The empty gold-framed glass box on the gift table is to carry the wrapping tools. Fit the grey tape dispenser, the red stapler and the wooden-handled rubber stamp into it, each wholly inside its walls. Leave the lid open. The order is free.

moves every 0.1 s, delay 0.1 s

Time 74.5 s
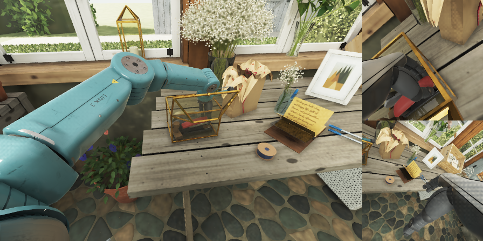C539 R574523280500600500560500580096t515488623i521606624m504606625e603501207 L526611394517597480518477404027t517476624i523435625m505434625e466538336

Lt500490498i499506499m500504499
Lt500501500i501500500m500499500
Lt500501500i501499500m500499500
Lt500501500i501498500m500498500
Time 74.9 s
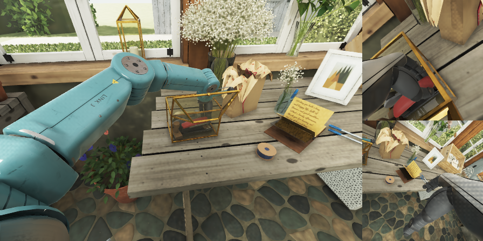C539 R574523280500600500560500580096t515488623i521606624m504606625e603501207 L526611394517597480518477404029t517478625i522434625m505433625e466538336

Lt500501500i500498500m500498500
Lt500504499i500495500m500494500
Lt499506499i499492500m500492500
Lt498503500
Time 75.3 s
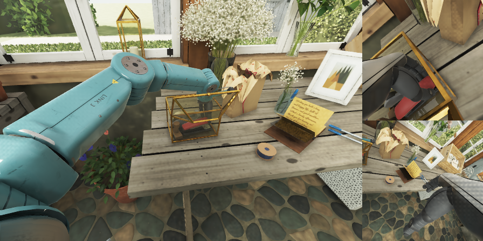C539 R574523280500600500560500580096t515488623i521606624m504606625e603501207 L526611394517597480518477404035t517481624i523431625m505430625e466538336

Li499496500m499496500
L500499500i499498500
L500492499t499499500
L500484497
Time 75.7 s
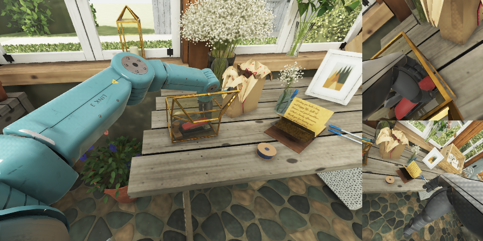C539 R574523280500600500560500580096t515488623i521606624m504606625e603501207 L526611394517597480518477404045t516484624i522424626m504424625e466538336

L500475497
L500468498
L500461499
L500455500m500501500e497477496
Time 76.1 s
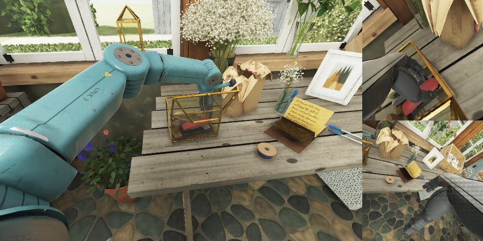C539 R574523280500600500560500580096t515488623i521606624m504606625e603501207 L526601393517597480518477404045t515483624i521424625m504423625e464533337

L498451499e498473495
L495450498500500501500
L489451496500500502500
L483453494500500503500
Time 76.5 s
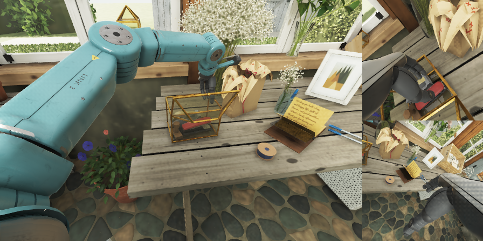C539 R574523280500600500560500580096t515488623i521606624m504606625e603501207 L525581393516597481518478404044t515483624i521424625m504424625e462522335

L478456492501500504500
L475459491501500504500
L473464490501500505500
L473469491501500505500e481481493
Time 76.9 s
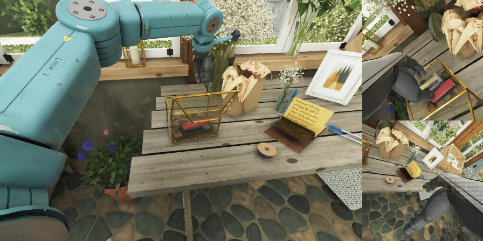C539 R574523280500600500560500580096t515488623i521606624m504606625e603501207 L516562390512598482519480404044t515483624i521424625m504424625e454513333

L477473492500500504500e484483492
L480476493500500503500
L483481494500499503500
L487485495500499503500
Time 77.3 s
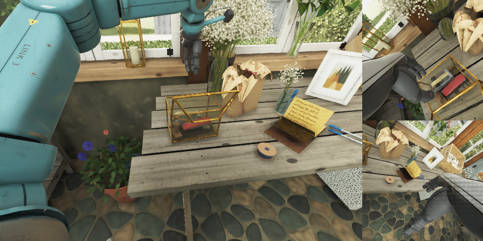C539 R574523280500600500560500580096t515488623i521606624m504606625e603501207 L506550386506598483521482404044t515483624i521424625m504424625e447506330

L493491497500500502500
hold
hold
hold
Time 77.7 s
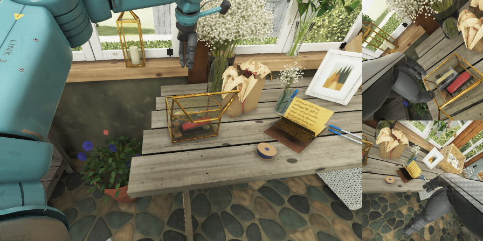C539 R574523280500600500560500580096t515488623i521606624m504606625e603501207 L502546385504599483522483404044t515483624i521424625m504424625e444504329

hold
hold
hold
hold
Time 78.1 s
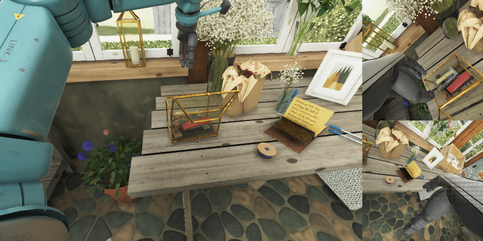C539 R574523280500600500560500580096t515488623i521606624m504606625e603501207 L502546385504599483522483404044t515483624i521424625m504424625e445504329

hold
hold
hold
hold
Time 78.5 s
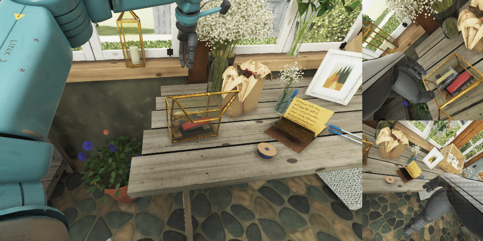C539 R574523280500600500560500580096t515488623i521606624m504606625e603501207 L502546385504599483522483404044t515483624i521424625m504424625e445504329

done
